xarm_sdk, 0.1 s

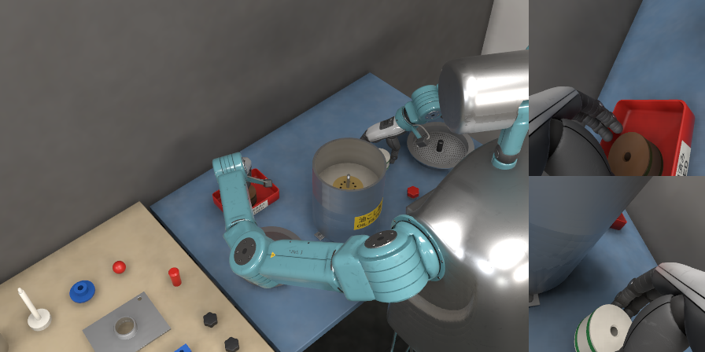R 505 -157 67, -1 0 -100, 76 65 0, 49, tips 15 12 125, 21 77 126, 4 76 126. L 641 181 53, 1 0 -100, -81 59 0, 65, tips 15 -7 124, 21 -86 125, 4 -87 125. Base. Camera -305 686 1283, 58 -34 -74, -57 -82 -6
right.set_servo_cartesian([505.2, -156.9, 67.5, -179.8, -0.3, 130.7])
right.set_gripper_position(437)
right.move_thumb(15.1, 12.2, 124.6)
right.move_index(21.4, 77.2, 125.6)
right.move_middle(3.8, 76.1, 125.5)
left.set_servo_cartesian([641.2, 181.3, 53.1, -179.7, 0.2, -126.0])
left.set_gripper_position(574)
left.move_thumb(14.7, -6.7, 124.4)
left.move_index(21.4, -85.9, 125.4)
left.move_middle(4.0, -87.1, 125.3)
base.move(0.0, 0.0, 0.0)

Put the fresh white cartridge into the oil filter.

right.set_servo_cartesian([503.2, -152.6, 121.8, -179.7, -0.5, 131.5])
right.set_gripper_position(310)
right.move_thumb(16.3, 35.2, 121.4)
right.move_index(20.6, 62.5, 123.3)
right.move_middle(4.3, 67.5, 123.5)
left.set_servo_cartesian([631.5, 184.2, 89.0, -178.4, -1.3, -122.4])
left.set_gripper_position(570)
left.move_thumb(14.8, -6.4, 124.4)
left.move_index(21.3, -85.9, 125.4)
left.move_middle(3.9, -87.1, 125.3)
